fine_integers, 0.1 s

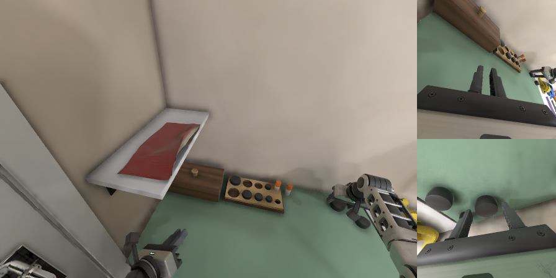R 518 -534 33, 34 -17 -93, 43 90 0, 62. L 371 86 92, 81 -45 -37, -24 -84 49, 15. Base. Head 0 34. Camera 128 0 615, 83 0 -56, 0 -100 0
51759,-53382,3284,6071,26943,-1244,6203,37059,8613,9207,22189,537,12947,1487,0,0,0,6,5988

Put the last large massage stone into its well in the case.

51768,-53427,2988,6066,26937,-1254,6203,37062,8617,9212,22210,535,12924,1487,3,0,0,34,5984
